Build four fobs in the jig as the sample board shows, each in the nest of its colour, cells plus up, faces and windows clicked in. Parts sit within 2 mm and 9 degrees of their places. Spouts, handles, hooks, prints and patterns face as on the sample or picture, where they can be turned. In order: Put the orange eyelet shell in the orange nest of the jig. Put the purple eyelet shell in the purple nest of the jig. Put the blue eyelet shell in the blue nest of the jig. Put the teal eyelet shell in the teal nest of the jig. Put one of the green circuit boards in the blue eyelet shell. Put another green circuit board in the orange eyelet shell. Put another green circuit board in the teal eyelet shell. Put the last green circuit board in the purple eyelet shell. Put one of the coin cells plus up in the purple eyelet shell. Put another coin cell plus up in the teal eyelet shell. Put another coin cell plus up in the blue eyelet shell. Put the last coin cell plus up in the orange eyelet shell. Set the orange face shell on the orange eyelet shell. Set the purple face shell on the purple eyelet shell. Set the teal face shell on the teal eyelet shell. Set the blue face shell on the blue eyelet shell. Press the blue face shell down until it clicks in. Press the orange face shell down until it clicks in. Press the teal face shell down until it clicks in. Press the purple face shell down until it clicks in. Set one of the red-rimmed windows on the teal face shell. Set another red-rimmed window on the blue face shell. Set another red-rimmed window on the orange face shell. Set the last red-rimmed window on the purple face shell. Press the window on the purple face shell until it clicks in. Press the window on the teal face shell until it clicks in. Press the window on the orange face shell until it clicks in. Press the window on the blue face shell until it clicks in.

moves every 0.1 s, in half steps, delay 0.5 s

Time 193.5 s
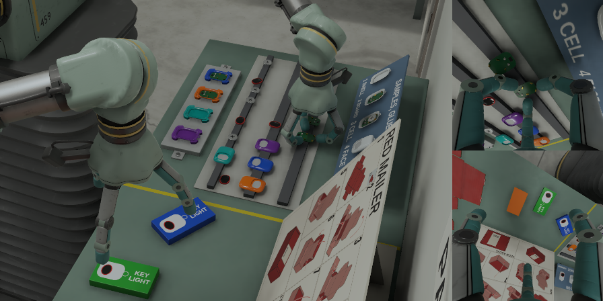C542 R468683419500600500536500593142t500418647i571541647m429541647e399638414 L543738524500600500593500463030t500523632i520488633m480488633e515670589

hold
Lt500496500
Lt500496500
hold
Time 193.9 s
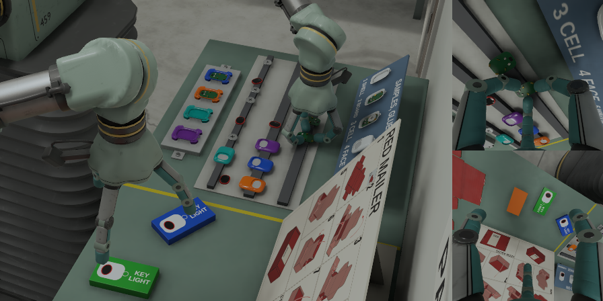C542 R468683419500600500536500593142t500418647i571541647m429541647e399638414 L543738524500600500593500463025t500519632i519490633m481490633e515670589

Lt500497500
Lt500497500
Lt500496500
hold
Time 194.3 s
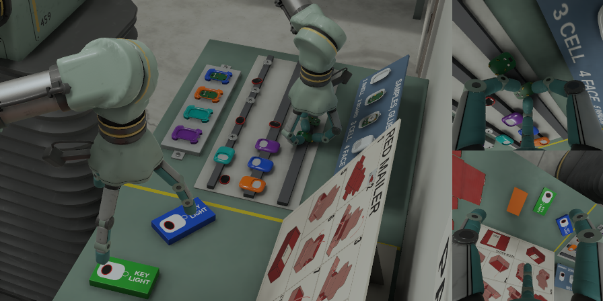C542 R468683419500600500536500593142t500418647i571541647m429541647e399638414 L544738524500600500593500463022t500515632i519490632m481490632e515670589

Lt500496500
hold
Lt500496500
Lt500500499i497501499m503501499
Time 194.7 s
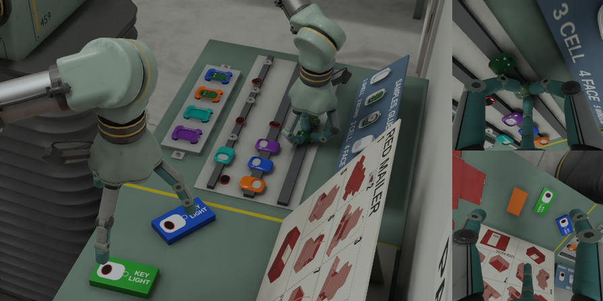C542 R468683419500600500536500593142t500418647i571541647m429541647e399638414 L543738524500600500593500463020t500511632i519489632m481490632e515670589

Lt500499499i495502498m505502498
L498494501
L498490501
L499484502
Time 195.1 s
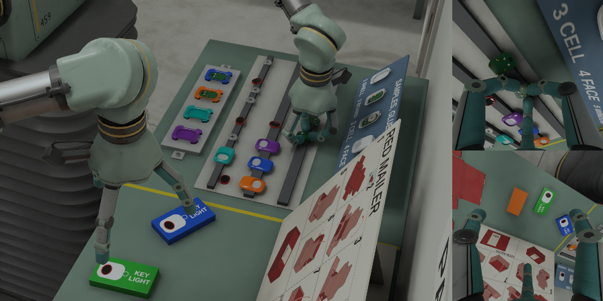C542 R468683419500600500536500593142t500418647i571541647m429541647e399638414 L544738524500600500593500463017t500506632i519489632m481490632e515670589

L497482503
L497478503
L499476502
hold
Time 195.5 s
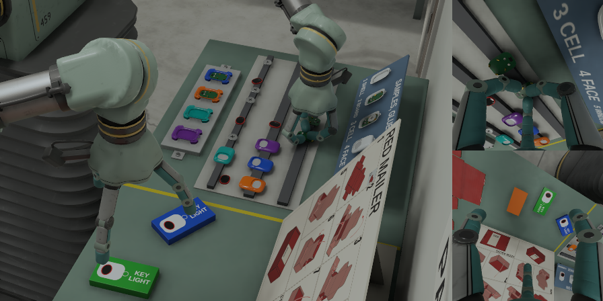C542 R468683419500600500536500593142t500418647i571541647m429541647e399638414 L543738524500600500593500463013t500505631i517491632m483491632e515670588

hold
L499496502
hold
hold
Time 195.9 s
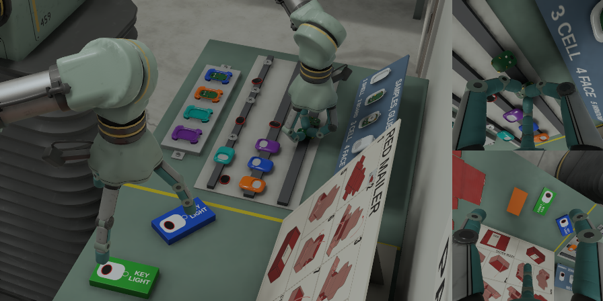C542 R468683419500600500536500593142t500418647i571541647m429541647e399638414 L543735524500600500593500463013t500505631i517491632m483491632e515668589

L497506503
L497514503
L497520503
L499518502
L499512502
L499508502
